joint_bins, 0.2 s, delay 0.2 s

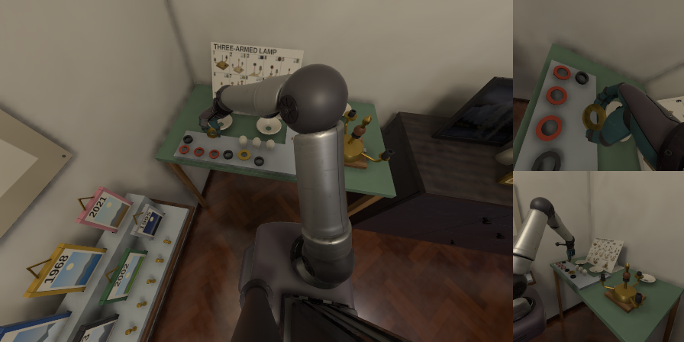R joints -32 37 10 84 23 27 -45, 494 429 866, 0 0 -100, 42 91 0, 49, tips 15 14 125, 24 78 125, 6 78 125, -10 41 58, -22 41 53. Torso joints 559. Base. Camera 8 165 1427, 49 7 -87, 14 -99 0

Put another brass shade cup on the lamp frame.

150 109 134 144 137 136 114 92 128 128 128 128 128 128 128 128 128 128 129 127 128 129 127 128 128 128 128
